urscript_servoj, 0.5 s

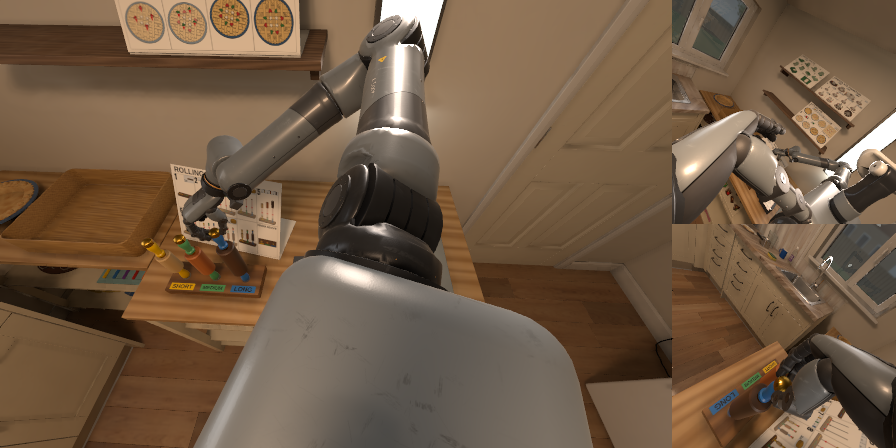R joints 32 101 -59 129 76 -24 9, 479 -299 322, -1 0 -100, 80 60 -1, 19, tips 17 29 123, 25 65 124, 6 65 124, -13 42 57. L joints 16 60 68 114 -38 102 -105, 169 295 835, -27 -93 -24, -96 28 -1, 96, tips 17 13 122, 29 -106 123, 6 -107 125, -18 -107 121. Torso joints 870. Base. Head -71 54. Camera 73 -69 835, 19 -56 -81, -95 -32 0
servoj([0.5623, 1.7596, -1.0380, 2.2463, 1.3310, -0.4239, 0.1504]) # right
rq_move(205) # right
set_thumb([0.017, 0.029, 0.123]) # right
set_index([0.025, 0.065, 0.124]) # right
set_middle([0.006, 0.065, 0.124]) # right
set_ring([-0.013, 0.042, 0.057]) # right
servoj([0.2783, 1.0445, 1.1861, 1.9897, -0.6672, 1.7778, -1.8313]) # left
rq_move(0) # left
set_thumb([0.017, 0.013, 0.122]) # left
set_index([0.029, -0.106, 0.123]) # left
set_middle([0.006, -0.107, 0.125]) # left
set_ring([-0.018, -0.107, 0.121]) # left
set_torso([0.870])
set_base([0.000, 0.000, 0.0000])
set_head([-1.2465, 0.9417])

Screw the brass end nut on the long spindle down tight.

servoj([0.3413, 1.6893, -0.9243, 2.3410, 0.4924, -0.7567, 1.3638]) # right
rq_move(245) # right
set_thumb([0.020, 0.053, 0.115]) # right
set_index([0.024, 0.052, 0.121]) # right
set_middle([0.006, 0.054, 0.120]) # right
servoj([0.2781, 1.0447, 1.1853, 1.9898, -0.6681, 1.7773, -1.8317]) # left
set_base([0.000, 0.000, -0.0001])
set_head([-1.2447, 0.9405])
